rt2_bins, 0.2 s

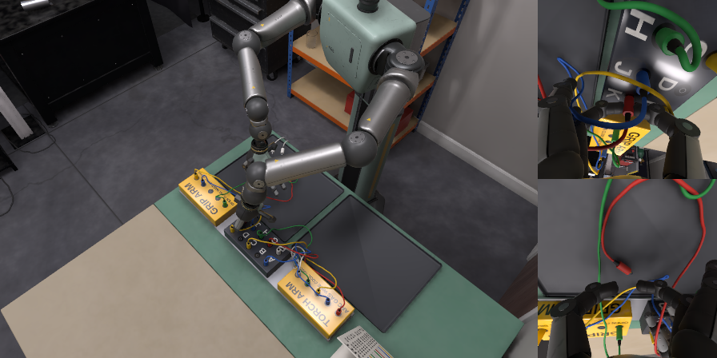R 548 135 55, 16 15 -98, -44 90 7, 23, tips 0 -21 129, 23 102 129, 0 19 131, -23 103 129. L 665 262 61, 9 -25 -97, 86 51 -5, 8, tips 0 15 128, 23 -77 145, 0 -10 131, -23 -78 145. Base. Camera 914 938 1271, -27 -52 -81, -88 47 -1

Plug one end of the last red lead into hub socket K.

0 129 128 128 128 128 128 209 128 128 128 128 128 128 128 128 128 128 128 128 128 127 135 128 128 128 255 128 128 128 128 128 128 128 128 128 128 128 128 128 128 128
